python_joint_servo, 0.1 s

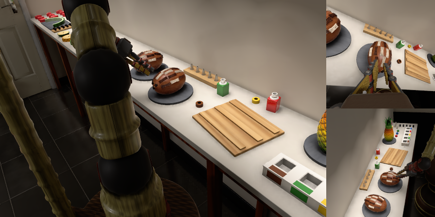R joints -34 8 45 65 -45 72 73, 639 187 998, 33 -59 -73, -43 -79 44, 17. Torso joints 119. Base. Camera -354 -273 1510, 77 32 -55, 32 -94 -11
arm.servo_j([-0.595, 0.147, 0.791, 1.140, -0.791, 1.254, 1.281])
arm.gripper.move(0.017)
torso.move(0.119)
base.move(0.000, 0.000, 0.000)

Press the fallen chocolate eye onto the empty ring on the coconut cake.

arm.servo_j([-0.515, 0.180, 0.727, 1.091, -0.630, 1.259, 1.150])
